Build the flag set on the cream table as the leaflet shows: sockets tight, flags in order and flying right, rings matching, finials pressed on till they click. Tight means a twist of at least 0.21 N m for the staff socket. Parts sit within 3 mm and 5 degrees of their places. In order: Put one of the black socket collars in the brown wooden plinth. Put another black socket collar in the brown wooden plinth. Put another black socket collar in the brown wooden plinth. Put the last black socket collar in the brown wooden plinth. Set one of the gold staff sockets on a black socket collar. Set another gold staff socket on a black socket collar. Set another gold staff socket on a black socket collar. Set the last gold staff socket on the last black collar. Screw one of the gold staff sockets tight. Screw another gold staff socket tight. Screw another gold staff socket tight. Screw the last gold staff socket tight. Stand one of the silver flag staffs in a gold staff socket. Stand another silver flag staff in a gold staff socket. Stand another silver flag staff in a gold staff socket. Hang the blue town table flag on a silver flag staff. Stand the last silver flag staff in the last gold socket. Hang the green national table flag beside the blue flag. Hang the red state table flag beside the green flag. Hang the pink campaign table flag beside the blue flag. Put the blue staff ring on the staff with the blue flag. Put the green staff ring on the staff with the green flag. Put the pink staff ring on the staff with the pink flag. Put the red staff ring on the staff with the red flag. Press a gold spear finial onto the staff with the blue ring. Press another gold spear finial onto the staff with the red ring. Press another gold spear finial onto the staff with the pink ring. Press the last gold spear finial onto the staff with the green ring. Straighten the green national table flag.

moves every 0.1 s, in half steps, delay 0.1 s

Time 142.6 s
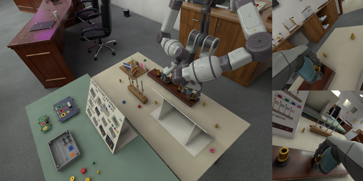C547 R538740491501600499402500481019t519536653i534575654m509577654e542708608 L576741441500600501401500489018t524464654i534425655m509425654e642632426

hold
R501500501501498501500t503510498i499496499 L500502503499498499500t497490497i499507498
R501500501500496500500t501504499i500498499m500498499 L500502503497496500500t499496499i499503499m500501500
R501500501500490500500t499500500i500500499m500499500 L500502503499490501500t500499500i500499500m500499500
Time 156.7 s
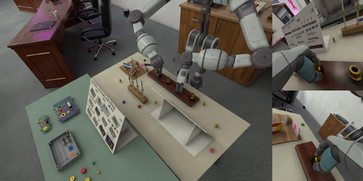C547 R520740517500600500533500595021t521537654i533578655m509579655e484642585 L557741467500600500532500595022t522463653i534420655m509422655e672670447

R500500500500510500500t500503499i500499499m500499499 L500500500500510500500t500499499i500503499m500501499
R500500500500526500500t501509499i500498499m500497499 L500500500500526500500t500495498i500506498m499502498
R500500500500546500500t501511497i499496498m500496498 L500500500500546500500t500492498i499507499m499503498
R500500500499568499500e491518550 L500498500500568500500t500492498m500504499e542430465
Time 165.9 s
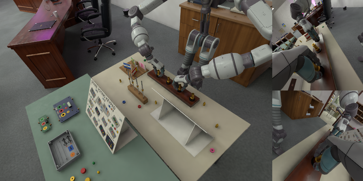C547 R520740517500600501571501430018t521536653i534575654m508575654e480652636 L557741466500600500575500433018t522462653i534422654m509424654e673634428

R500502500499570501500t501511498m500496499 L500496503500570497500
R500502500499570501500t501512497i499495498m500495498 L500496503500570497500
R500502500499570501500 L500498503500570497500e436514497
R501502501499572501500t501511497i499495499 L500498503499572499500
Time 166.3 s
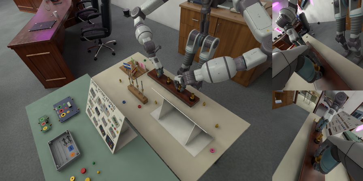C547 R520740517500600501529501404017t521537653i534575654m509574654e486659647 L557741466499600500533500406018t522462653i534422654m509424654e663637428

R501500501497578503500 L501498504499578499500
R501500501497584503500 L501498504499584496500e414510503
R501502499500592503500 L501498504499592496500
R501502499500596503500 L501498504497596497500t500487497i500504499m500502499e407502507
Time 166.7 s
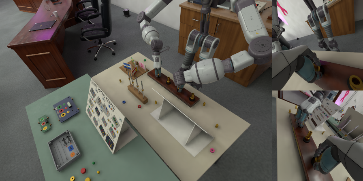C547 R519740517501600500471500404017t521537653i534575655m509575654e498674654 L557741466499600501476500403018t522462653i533423654m509425654e648640428

R503500500501596504500 L501498504496596496500
R503500500501596504500 L503498503494596497500
R503500500501596504500 L503498503497596497500e425492508
R503498500503590503500 L503498503497590497500
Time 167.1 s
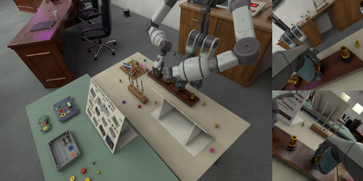C547 R519740517502600499416501446018t521536653i534574655m509575654e517693647 L557741466498600501419499441018t522462654i534423654m509425654e631640430

R504498499503574503500e570550423 L503498503494574497500
R504498499504552504500 L503498503494552497500
R504498499504526501500 L503498503496526499500
R503498500504508501500
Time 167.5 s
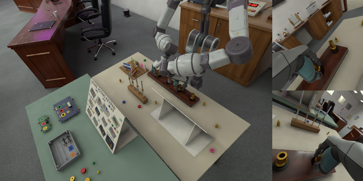C547 R519741517500600499400500490018t520537653i534574655m509575654e532704634 L557741466500600501401500485018t522462654i534423654m509425654e621638431

Rt502510498i499496499
Rt502507499i499497499m500496499 L504498501499500499500
R503498500
Rm500496498
Rt501506499i499497499m500496498 Lt499489497i499504499
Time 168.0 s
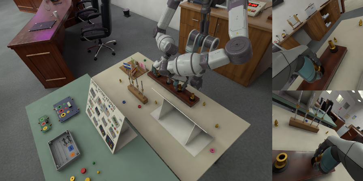C547 R519741517500600500400500491018t521537653i534575655m509576655e533705632 L557741466500600501401500486018t522462654i534423654m509425654e621638431

R503500500500496500500t500502499i500499499m500498499 L503498500497498500500t499496499i500502500m500501500
R501500499500492500500t500499500i501500500m500500501 L501498501497492500500t500501500i500499500m500499500
R501498499500482500500i500501500m500501500 L500498500500482500500
R500500500500472500500t500499500 L501500499500472500500i500499500m500499500
R500500500499454499500t500499500i499501500m500501499e454470545 L501500499500456500500t500500499i500499500m500499500
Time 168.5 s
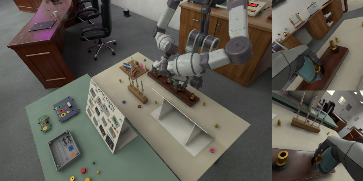C547 R519740517500600501401500485021t521536653i534576655m509577656e531704633 L557741467500600500402500479021t522464654i534421655m509424654e621638431

R500500500499438499500t500497500i500502500m500502500 L501500499500440500500t500502500i500498500m500497500
R499500501499420499500t500494500i500507500m500507500e423440568 L500500497500424500500t500506500i500494500m500494500e548504491
R500500500500406497500t500492500i500510500m500511499 L501500499500412500500t500509499i500491500m500491500
R499500501500400497500e406408565 L503500497501404501500t500506499i499494500m500492500
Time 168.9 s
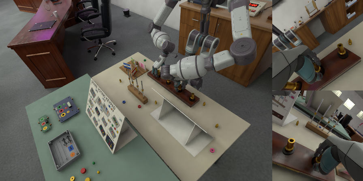C547 R520741516499600501417500444027t521532653i534580655m509580655e519696644 L557741467500600499419500442027t522467654i534418655m509420654e628640430

R499500501499400496500t501498500m500504500 L501500496501402501500t500502500
R497498503499404496500t501501500m501500500 L501498496501406501500e589494492
R497500503499408496500 L501500499503410503500
R496498501499414496500m500499500 L500500497503418503500t500499500
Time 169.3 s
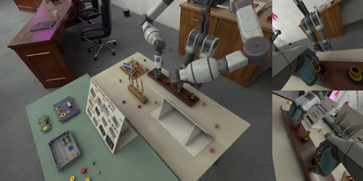C547 R520741516498600501475501403040t521527653i534587655m509589654e500677653 L557741466501600499475499403040t522473653i534412655m509412654e644640428

R494496500500422494500 L503498497503426503500e576486499
R497498500500428494500 L501500499501430501500
R497498500501430496500 L501500499500432503500
R497500500501430496500 L503500500500432503500
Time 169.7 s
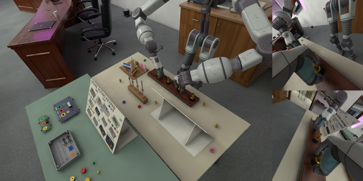C547 R520740517498600500532500405039t521528653i534587655m509588654e486660648 L557741466502600500531499405039t522472653i534412655m509412654e659638428

R499498499501430496500 L503500500500434503500
R499500499501434496500 L501498501501438504500e547478501
R499500499503438497500 L503500500500442503500
R500500500501442499500 L503500500500444503500
